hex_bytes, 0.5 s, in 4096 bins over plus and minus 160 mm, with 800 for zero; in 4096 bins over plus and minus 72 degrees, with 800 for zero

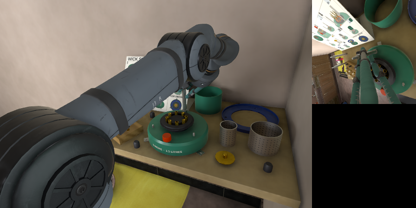R 94 345 753, -29 70 65, 94 35 5, 33. Base. Camera 523, -5 46 88, 99 11 0

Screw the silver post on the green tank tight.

7F78017FC8387F87CEE9B800800800
